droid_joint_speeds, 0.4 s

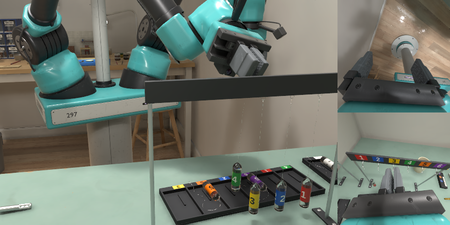R joints -21 51 105 -128 60 124, 760 3 246, 90 -28 -35, -19 -95 27, 6. L joints -2 15 139 -39 33 37, 420 299 182, 0 0 -100, 0 -100 0, 94. Camera 1114 -333 329, -84 45 -31, 48 88 -1

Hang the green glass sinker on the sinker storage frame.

[0.18, -0.03, 0.12, -0.40, 0.27, 0.81, 0.93, 0.00, 0.00, 0.00, 0.00, 0.00, 0.00, 0.00]
